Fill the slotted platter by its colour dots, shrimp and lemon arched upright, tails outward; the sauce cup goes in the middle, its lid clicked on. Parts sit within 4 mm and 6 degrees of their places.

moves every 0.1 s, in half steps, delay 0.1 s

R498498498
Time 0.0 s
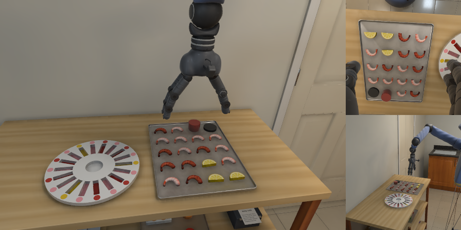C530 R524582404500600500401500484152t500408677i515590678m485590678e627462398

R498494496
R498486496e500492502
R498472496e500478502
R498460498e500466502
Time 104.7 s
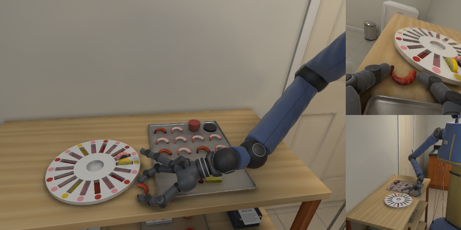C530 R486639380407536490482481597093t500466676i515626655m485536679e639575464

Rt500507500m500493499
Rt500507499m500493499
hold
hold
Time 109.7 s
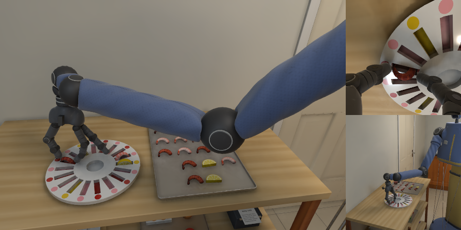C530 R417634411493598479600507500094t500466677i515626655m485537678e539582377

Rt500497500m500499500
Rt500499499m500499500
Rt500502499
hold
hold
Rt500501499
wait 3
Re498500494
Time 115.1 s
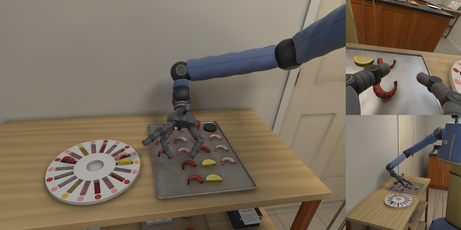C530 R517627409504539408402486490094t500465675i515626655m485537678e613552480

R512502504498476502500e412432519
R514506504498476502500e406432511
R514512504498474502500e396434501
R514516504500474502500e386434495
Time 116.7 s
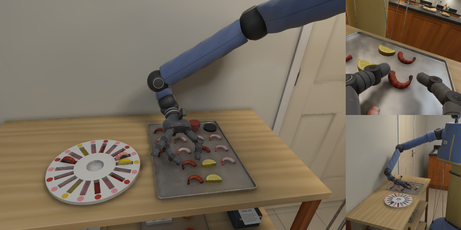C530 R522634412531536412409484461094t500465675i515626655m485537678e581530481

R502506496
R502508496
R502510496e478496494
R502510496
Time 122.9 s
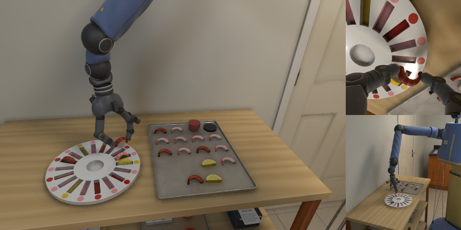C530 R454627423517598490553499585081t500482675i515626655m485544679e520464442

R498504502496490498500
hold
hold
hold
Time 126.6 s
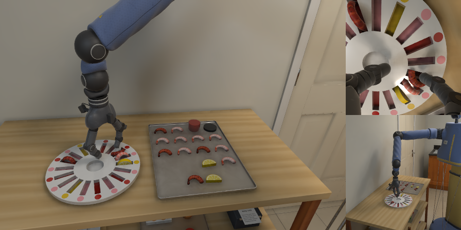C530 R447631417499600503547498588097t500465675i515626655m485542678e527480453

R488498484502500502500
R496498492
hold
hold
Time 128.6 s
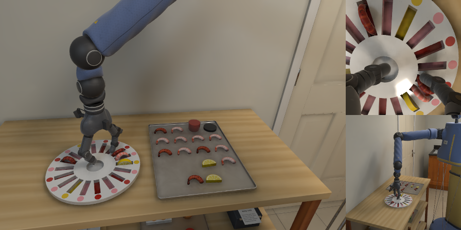C530 R445634413497600505547497588097t500465675i515626655m485543678e525483450

hold
R500496498m500500499
R500496500
R498496500
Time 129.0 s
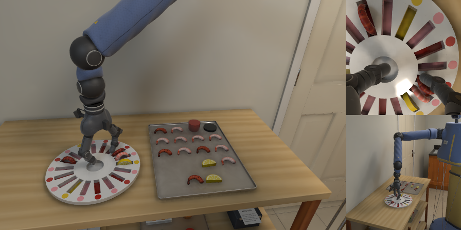C530 R444634413497600504547498588097t500465675i515626655m485542678e525483450

R498496500
R496494502m500500501
R494490504
R494480504
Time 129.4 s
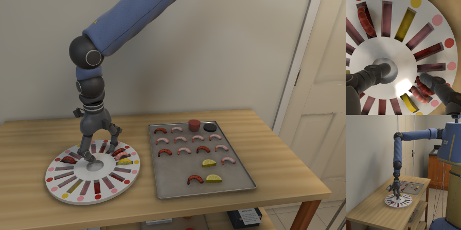C530 R444634414497600504547498588097t500465675i515626655m485543678e525483450

R498472504
R510470514
R522476522
R526484522
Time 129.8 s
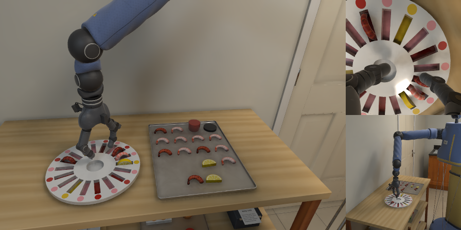C530 R444628417497600505547497588097t500465675i515626655m485542678e528479453

R522488518
R512492510
hold
R500498496
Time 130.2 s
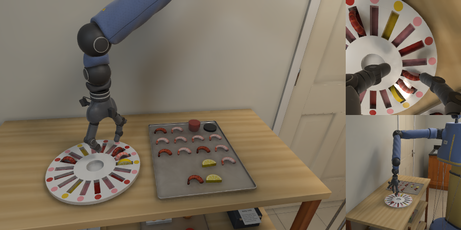C530 R448627421497600504547498588097t500465675i515626655m485542678e530477456

hold
R502496496
R506486498500504500500
R512474498502512502500
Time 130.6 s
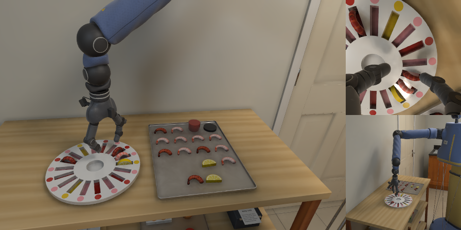C530 R448627420497600504547498588097t500465675i515626655m485542678e530477457

R528466494508532506500
R546468491512552508500
R558478491516566508500
R562490491520572508500
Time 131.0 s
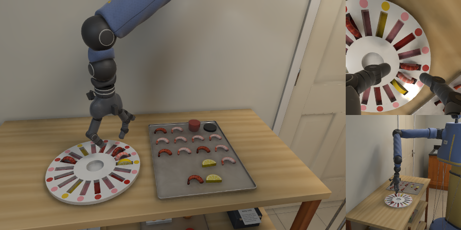C530 R453621420494599510566496575097t500465675i515626655m485542678e534475460

R560496491522574506500e488532492
R562500489522574504500e476532476
R562502489522576500500
R564504491524580496500
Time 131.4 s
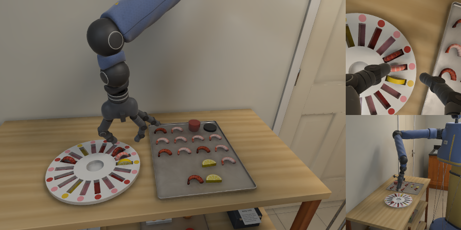C530 R469620419500596528597493522097t500465675i515626655m485542678e531480457

R568504493526584492500e455534447
R572504491526590488500e445506433
R576506491524596482500e441486427
R578506493522600478500e449482435
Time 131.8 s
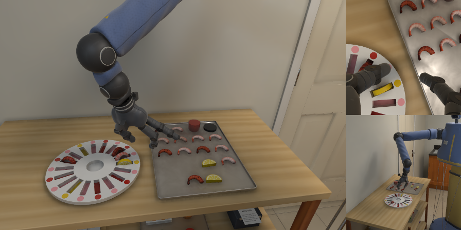C530 R484621418527589536590490457097t500465675i515626655m485542678e521481446

R580506495518602474500
R580504499514602472500e476480468
R584508501508600468500e490478486
R574500501502596470500e518504530
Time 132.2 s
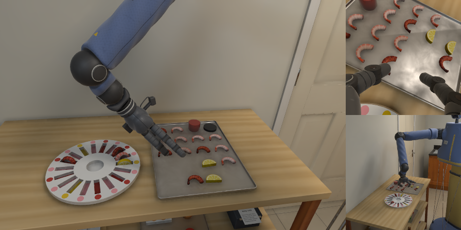C530 R503623417562577512534487407097t500465675i515626655m485542678e518477441

R568504501496584474500e553540571
R562500505494576478500e577550593
R560508501492568482500e591560601
R552506501490560484500
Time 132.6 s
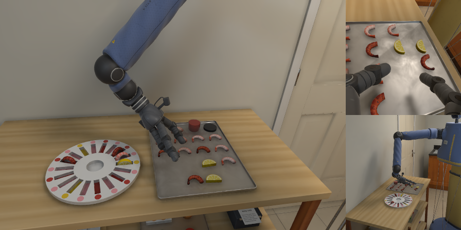C530 R515624416570566475479486403097t500465675i515626655m485542678e529483454

R548506499488556486500
R548506497488556488500
R548506499488554490500
R548508501488552492500
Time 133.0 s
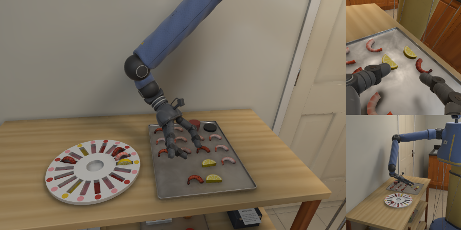C530 R526625415559557443439485422097t500465675i515626655m485542678e553494476

R546510501488550492500
R546512501486550492500e643546556
R544518499486548494500e643542544
R538524496488544496500e634548532
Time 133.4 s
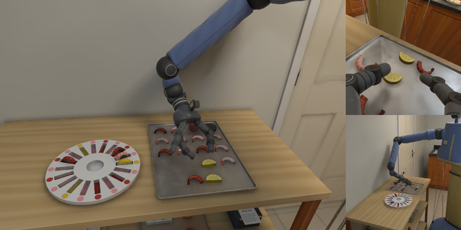C530 R536628415534546418412485454097t500465675i515626655m485542678e592507492

R526524498492530498500e592542515
R510518498e536532502
R500510498
R500504498500502500500
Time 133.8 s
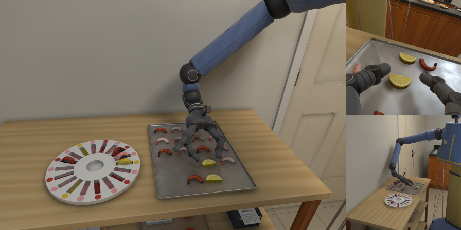C530 R540632415521542412406484470097t500465675i515626655m485542678e603513494

hold
hold
Rm500494500
hold
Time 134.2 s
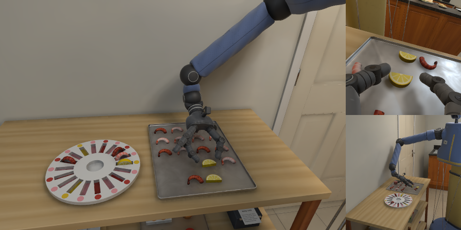C530 R540633415520542411406484471097t500465675i515626655m485542678e605514494

hold
hold
hold
hold
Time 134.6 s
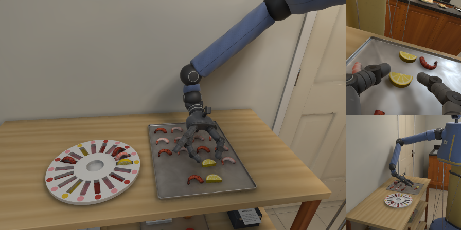C530 R540633415520542411406484471094t500465675i515626655m485537678e605514494

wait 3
R500498496500498500500
R502500494502494500500
R502504494502494500500
R500506496
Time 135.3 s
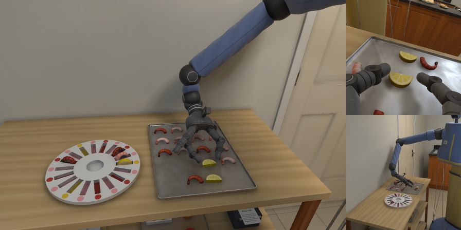C530 R540634415522542412406484469094t500465675i515626655m485537678e602514494

R500508496
R502508496
R502510498
R502510498
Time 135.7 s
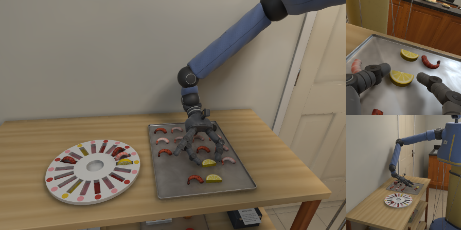C530 R540635414523542412406484468094t500465675i515626655m485537678e601515493

R500506498
R500502498
hold
R502498496
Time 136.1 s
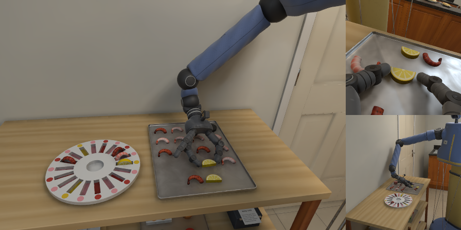C530 R540637415523542412406485468094t500465675i515626655m485537678e600516493

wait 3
R500498498
hold
hold
R502498496t500506500m500502500
Rt500505500m500494499
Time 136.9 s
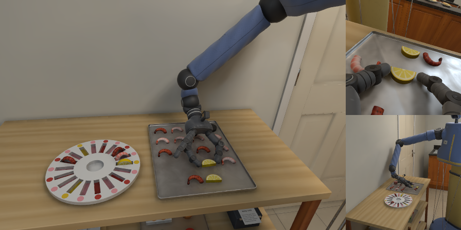C530 R540638415523542412406484468094t500465675i515626655m485537678e600516493

Rt500505500
Rt500505500
Rt500506500m500494499
Rm500494499
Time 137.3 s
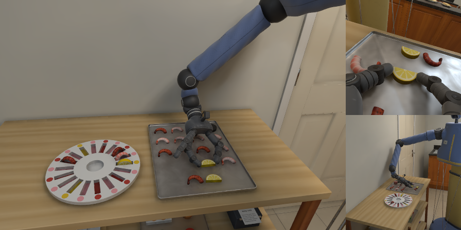C530 R540638414523542412406484468088t500471676i515626655m485536678e600516493

hold
hold
Rm500493499
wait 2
R500494498
R498486498
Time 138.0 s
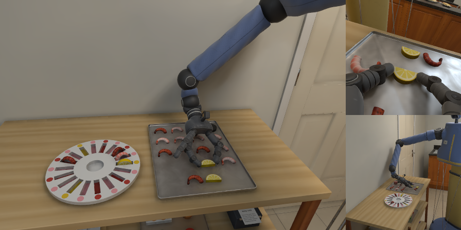C530 R540637415523542412406484468087t500471677i515626655m485535678e600516493

R490470498504502502500
R474454498510508502500
R446446497520516504500
R420448497530524506500e536470514
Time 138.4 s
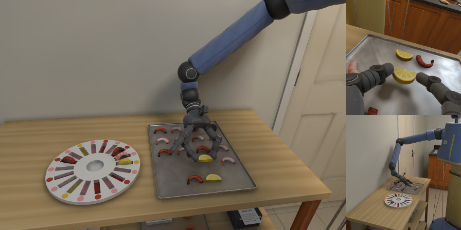C530 R536631415519547414405485471087t500471677i515626655m485535678e604513494

R400456499536530506500e524474510
R390464499538532504500e502476506
R384476497540534503500
R382482497542536501500
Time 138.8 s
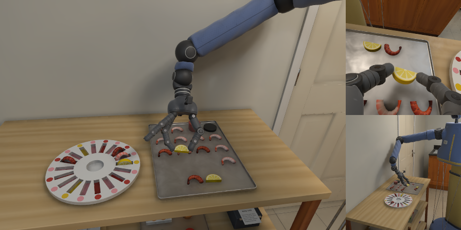C530 R510623415498572430401488491087t500471677i515626655m485535678e607506496

R382488497542536499500
R384492495542534495500e408490477
R382492495542534493500e384482467
R380492494544534491500e369486454
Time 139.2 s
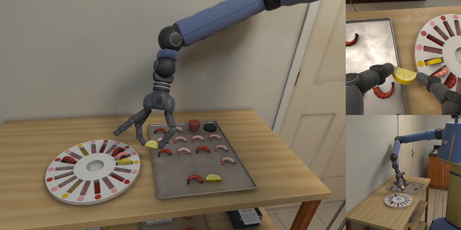C530 R484622416487589457401492513087t500471677i515626655m485535678e588504492

R386494493542532487500e365498442
R392494493538532484500e355496428
R398494495534528484500e359488420
R406496495532526484500e361484410
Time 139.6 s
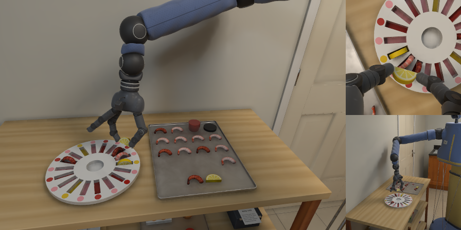C530 R463621417490598481405496532087t500471677i515626655m485535678e566503482

R412500495530524484500e367484402
R418504497526522484500
R424508497524520484500
R426510497524520484500
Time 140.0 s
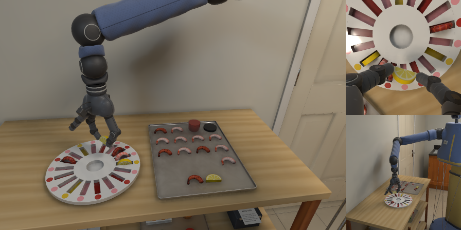C530 R443623418502600503413500549087t500471677i515626655m485535678e533500457

R434512495520518484500
R442514495518516486500
R448516497516514488500
R452516497516514488500
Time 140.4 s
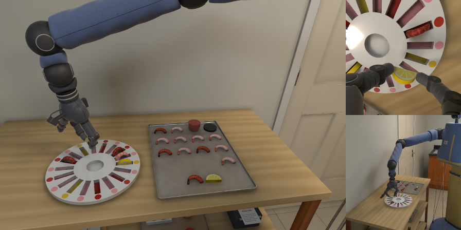C530 R430626418514598513420503560087t500471677i515626655m485535678e515503433

R464514496512510490500e438520371
R476510496510506494500e455514397
R488502498e473510438
hold
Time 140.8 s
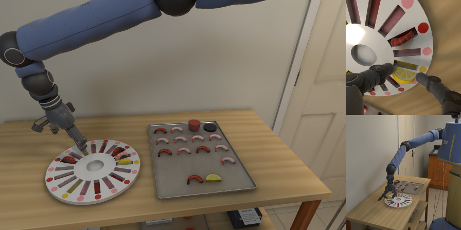C530 R423629418520596518424504565087t500471677i515626655m485535678e506505415

hold
hold
hold
hold
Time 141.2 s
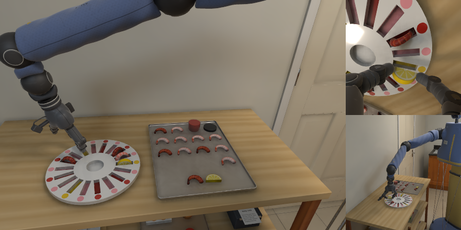C530 R423628418520596519424503564087t500471677i515626655m485535678e506504415

R502498494
hold
hold
R504498498
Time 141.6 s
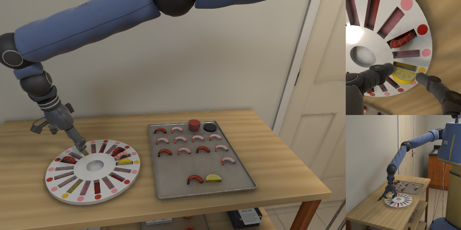C530 R423629418519596519424503564087t500471677i515626655m485535678e506505415

R506504500
R506510502500502500500e494510482
R506516504e496508480
R506516504e496510482
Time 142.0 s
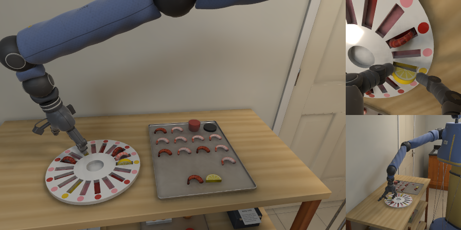C530 R424631419520596519424503565087t500471677i515626655m485535678e506505415

R506512502e498508484
R506504500e498506486
R504498500e498504486
hold
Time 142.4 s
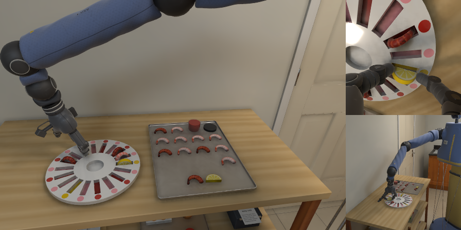C530 R425633420520596519424503565087t500471677i515626655m485535678e506505415

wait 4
R502496498
hold
hold
hold
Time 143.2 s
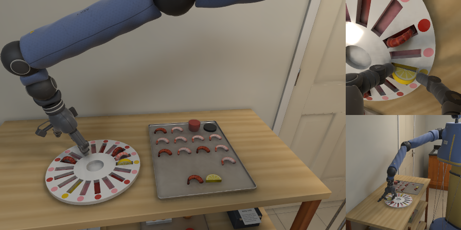C530 R425633420520596519424503565087t500471677i515626655m485535678e506504414

R502498494
hold
R502496496
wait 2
Rt500494500m500502500
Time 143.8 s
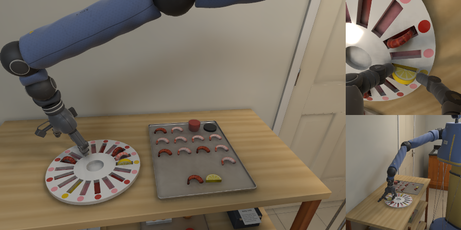C530 R424633419520596519424503565087t500471677i515626655m485535678e506504414

Rt500495500m500504500
Rt500495499m500504499
Rt500494500m500502500
Rm500499500
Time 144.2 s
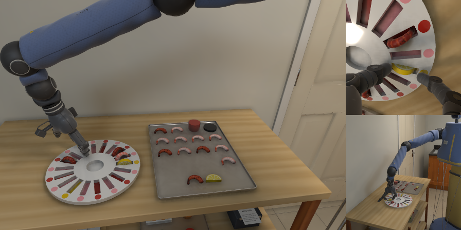C530 R424633420520596519424503565093t500466676i515626655m485538678e506504414

Rt500498500
Rt500501499
hold
Rt500502499
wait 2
R502484496
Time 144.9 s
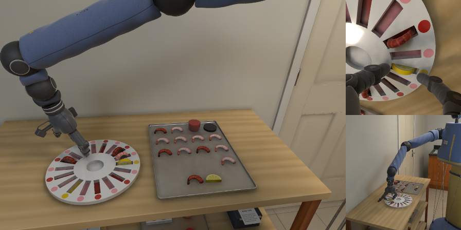C530 R424633419520596519424503565095t500465675i515626655m485537678e506504414

R506470496e500480502
R522466494e504464522
R540474491e514464538
R548492489
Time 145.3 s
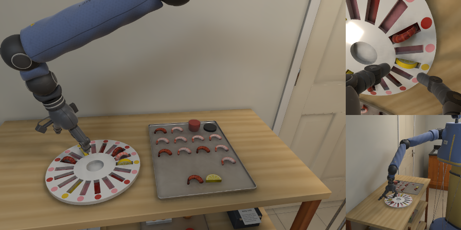C530 R429628418519596519424502565094t500465675i515626655m485537678e508496422

R544508489
R526522490
R508526494
R500522494
